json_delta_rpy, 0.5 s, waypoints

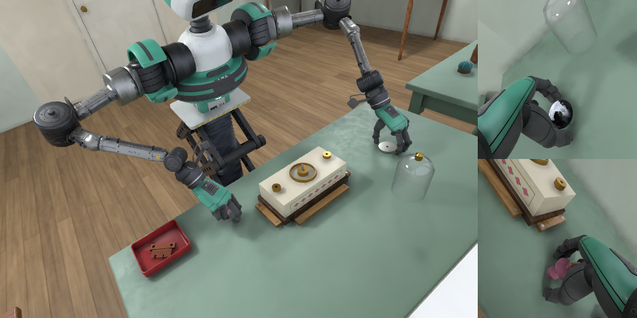R 437 -240 15, 0 -1 -100, 90 43 -1, 56, tips 15 11 125, 24 82 125, 6 82 125, -10 41 66, -22 39 60. L 569 325 15, 1 0 -100, -100 -1 -1, 63, tips 15 -7 124, 24 -85 125, 6 -85 125, -10 -40 66, -21 -39 59. Base. Camera 966 -426 674, -68 35 -64, 56 81 -16

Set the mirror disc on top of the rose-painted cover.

{"right": {"position": {"x": 0.1, "y": -0.1, "z": 0.7}, "rotation": {"roll": 0.0, "pitch": -0.1, "yaw": 0.0}, "thumb": {"thumb_x": 0.5, "thumb_y": -0.8, "thumb_z": -0.1}, "index": {"index_x": 0.0, "index_y": 0.4, "index_z": 0.0}, "middle": {"middle_x": 0.0, "middle_y": -0.2, "middle_z": 0.1}, "ring": {"ring_x": 0.0, "ring_y": -0.2, "ring_z": -0.7}, "little": {"little_x": 0.3, "little_y": -0.1, "little_z": 0.0}}, "left": {"position": {"x": 0.3, "y": 0.1, "z": -0.3}, "grip": 0.48, "thumb": {"thumb_x": 0.0, "thumb_y": -8.7, "thumb_z": 0.0}, "index": {"index_x": 0.0, "index_y": 10.1, "index_z": 0.0}, "middle": {"middle_x": 0.0, "middle_y": 9.7, "middle_z": 0.0}, "ring": {"ring_x": 0.0, "ring_y": 0.0, "ring_z": 0.2}, "little": {"little_x": -0.4, "little_y": -0.3, "little_z": -0.2}}}
